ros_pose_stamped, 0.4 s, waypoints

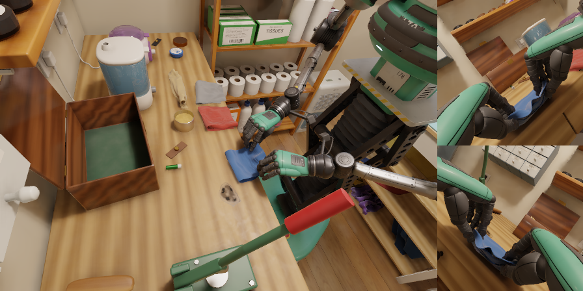R 359 -40 40, 47 28 -84, 79 30 54, 2, tips 16 37 126, 22 53 126, 3 54 127, -13 47 121, -27 49 109. L 356 48 41, 47 -28 -84, -79 29 -54, 0, tips 15 -38 126, 21 -53 126, 4 -52 126, -12 -47 122, -28 -49 109. Base. Camera 649 362 614, -24 -58 -78, -96 27 10
right_pose: {position: {x: 0.3587, y: -0.0399, z: 0.0401}, orientation: {x: 0.536, y: 0.796, z: 0.255, w: 0.122}}
right_gripper: {position: 0.0015}
right_thumb: {thumb_x: 0.0156, thumb_y: 0.0366, thumb_z: 0.1259}
right_index: {index_x: 0.0223, index_y: 0.0526, index_z: 0.1264}
right_middle: {middle_x: 0.0027, middle_y: 0.0537, middle_z: 0.1267}
right_ring: {ring_x: -0.0128, ring_y: 0.0468, ring_z: 0.1214}
right_little: {little_x: -0.0272, little_y: 0.0493, little_z: 0.1094}
left_pose: {position: {x: 0.3557, y: 0.0483, z: 0.0414}, orientation: {x: -0.535, y: 0.795, z: -0.259, w: 0.120}}
left_gripper: {position: 0.0000}
left_thumb: {thumb_x: 0.0148, thumb_y: -0.0379, thumb_z: 0.1256}
left_index: {index_x: 0.0212, index_y: -0.0532, index_z: 0.1265}
left_middle: {middle_x: 0.0044, middle_y: -0.0517, middle_z: 0.1259}
left_ring: {ring_x: -0.0125, ring_y: -0.0469, ring_z: 0.1220}
left_little: {little_x: -0.0279, little_y: -0.0489, little_z: 0.1094}
base: {forward: 0.0000, left: 0.0000, turn_left: 0.000}

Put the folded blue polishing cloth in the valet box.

right_pose: {position: {x: 0.4474, y: -0.0460, z: 0.1708}, orientation: {x: 0.575, y: 0.804, z: 0.146, w: -0.031}}
right_gripper: {position: 0.0000}
right_thumb: {thumb_x: 0.0191, thumb_y: 0.0714, thumb_z: 0.1101}
right_index: {index_x: 0.0191, index_y: 0.0334, index_z: 0.1179}
right_middle: {middle_x: 0.0044, middle_y: 0.0427, middle_z: 0.1210}
right_ring: {ring_x: -0.0127, ring_y: 0.0472, ring_z: 0.1211}
left_pose: {position: {x: 0.4426, y: 0.0469, z: 0.1728}, orientation: {x: -0.574, y: 0.805, z: -0.148, w: -0.032}}
left_thumb: {thumb_x: 0.0188, thumb_y: -0.0715, thumb_z: 0.1101}
left_index: {index_x: 0.0191, index_y: -0.0319, index_z: 0.1171}
left_middle: {middle_x: 0.0049, middle_y: -0.0428, middle_z: 0.1209}
